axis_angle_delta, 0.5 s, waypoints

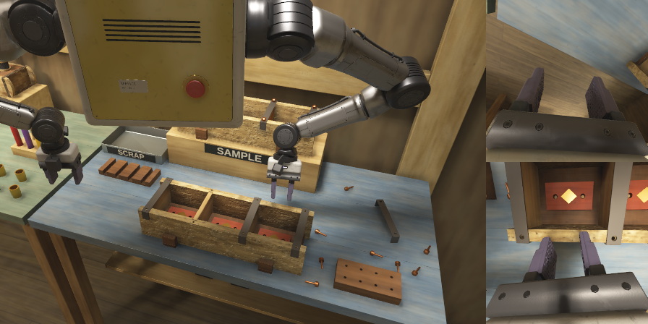R 126 -272 143, -42 6 -90, 14 99 0, 36. L 130 344 189, 0 0 -100, 0 -100 0, 61. Base. Camera -714 -141 888, 80 -2 -60, 0 -100 2

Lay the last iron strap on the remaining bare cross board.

right position: -0.1 -18.7 -0.6; rotation: -0.01 -0.03 1.00 5.1
left position: 0.0 0.0 0.0; rotation: 0.98 0.19 0.08 0.1
